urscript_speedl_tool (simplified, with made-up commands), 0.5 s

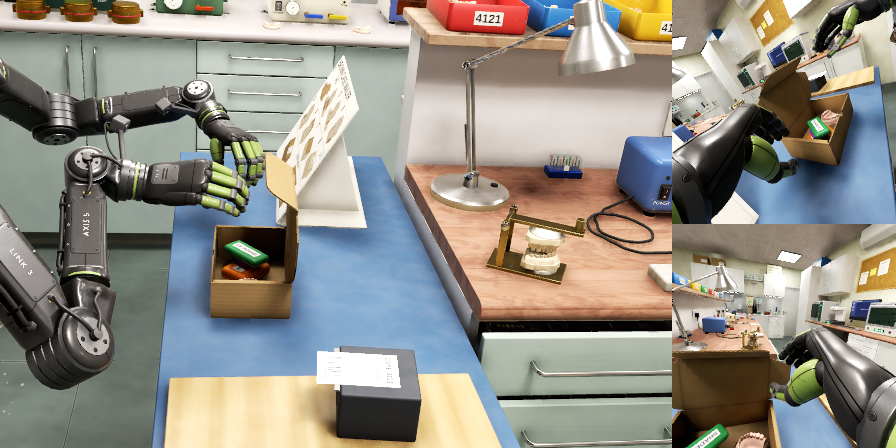R -129 557 1239, 68 60 42, 73 -57 -37, 38, tips 15 20 124, 21 73 126, 4 74 126, -13 74 121, -28 76 109. L -151 649 1519, 18 84 -50, -64 49 59, 39, tips 15 -20 124, 21 -73 126, 4 -74 126, -13 -74 122, -28 -76 109. Base. Camera 778, 3 43 90, 100 -8 0

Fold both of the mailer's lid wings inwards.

right: speedl(in_tool([-0.043, 0.016, -0.002, 0.07, 0.13, 0.21]), a=5)
right: rq_move(153)
right: set_thumb([0.000, 0.000, 0.000])
right: set_index([0.000, 0.000, 0.000])
right: set_middle([0.000, 0.000, 0.000])
right: set_ring([0.000, 0.000, 0.000])
right: set_little([0.000, 0.000, 0.000])
left: speedl(in_tool([-0.018, 0.010, -0.035, 0.31, 0.14, -0.63]), a=5)
left: rq_move(152)
left: set_thumb([0.000, 0.000, 0.000])
left: set_index([0.000, 0.000, 0.000])
left: set_middle([0.000, 0.000, 0.000])
left: set_ring([0.000, 0.000, 0.000])
left: set_little([0.000, 0.000, 0.000])
set_base([0.000, 0.000, 0.000])
